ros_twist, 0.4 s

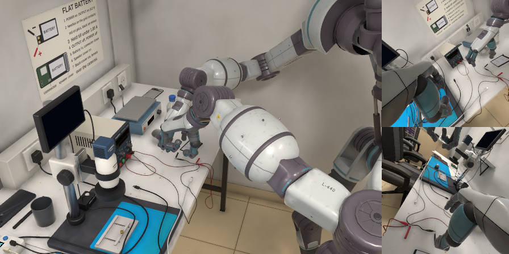R 598 -287 87, 9 5 -99, 78 62 10, 87, tips 22 5 154, 30 112 155, 6 113 154. L 646 -21 225, 0 -1 -100, -73 69 0, 12, tips 24 -36 134, 26 -81 135, 9 -55 92. Base. Camera 842 832 872, -22 -82 -53, -97 26 0

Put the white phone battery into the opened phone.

right_twist: {linear: {x: -0.033, y: -0.029, z: -0.008}, angular: {x: -0.01, y: 0.04, z: 0.73}}
right_gripper: {position: 0.076}
right_thumb: {thumb_x: 0.000, thumb_y: 0.017, thumb_z: 0.000}
right_index: {index_x: 0.000, index_y: -0.020, index_z: 0.000}
right_middle: {middle_x: 0.000, middle_y: -0.022, middle_z: 0.000}
left_twist: {linear: {x: 0.000, y: 0.000, z: 0.000}, angular: {x: 0.00, y: 0.00, z: 0.00}}
left_gripper: {position: 0.012}
left_thumb: {thumb_x: 0.000, thumb_y: 0.000, thumb_z: 0.000}
left_index: {index_x: 0.000, index_y: 0.000, index_z: 0.000}
left_middle: {middle_x: 0.000, middle_y: 0.000, middle_z: 0.000}
cmd_vel: {linear: {x: 0.000, y: 0.000}, angular: {z: 0.000}}
